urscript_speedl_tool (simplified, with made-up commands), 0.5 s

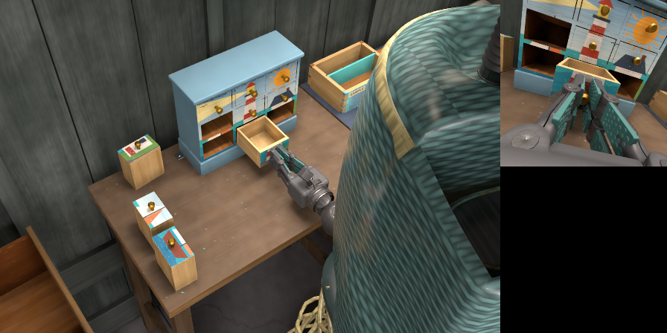R 76 1012 910, -57 0 82, 82 -1 57, 9. Camera 1899, 0 75 66, 100 0 0

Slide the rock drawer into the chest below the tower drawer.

speedl(in_tool([-0.001, 0.000, 0.068, 0.00, 0.00, 0.00]), a=5)
rq_move(254)
